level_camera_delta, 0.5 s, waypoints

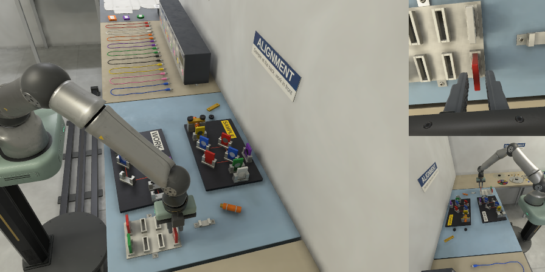R -35 795 457, 0 100 0, 96 0 27, 22. Base. Camera 869, 4 67 74, 100 -7 0

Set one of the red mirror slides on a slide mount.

R500518500500500500500 B500500500
